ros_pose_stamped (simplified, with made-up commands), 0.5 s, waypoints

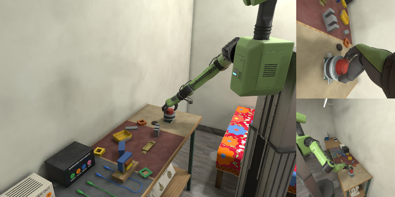R 316 -544 85, 5 -48 -88, 99 17 -3, 65, tips 15 7 125, 24 87 125, 6 87 126, -10 40 66. Camera 623 892 816, -9 -91 -40, -99 11 -1
pose: {position: {x: 0.3161, y: -0.5441, z: 0.0852}, orientation: {x: 0.621, y: 0.743, z: -0.172, w: 0.180}}
gripper: {position: 0.0650}
thumb: {thumb_x: 0.0148, thumb_y: 0.0071, thumb_z: 0.1247}
index: {index_x: 0.0237, index_y: 0.0870, index_z: 0.1254}
middle: {middle_x: 0.0062, middle_y: 0.0871, middle_z: 0.1258}
ring: {ring_x: -0.0101, ring_y: 0.0402, ring_z: 0.0657}

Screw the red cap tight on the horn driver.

pose: {position: {x: 0.3143, y: -0.5454, z: 0.0841}, orientation: {x: 0.359, y: 0.875, z: -0.135, w: 0.296}}
gripper: {position: 0.0653}
thumb: {thumb_x: 0.0146, thumb_y: 0.0072, thumb_z: 0.1247}
index: {index_x: 0.0237, index_y: 0.0868, index_z: 0.1254}
middle: {middle_x: 0.0060, middle_y: 0.0879, middle_z: 0.1258}
ring: {ring_x: -0.0100, ring_y: 0.0400, ring_z: 0.0649}
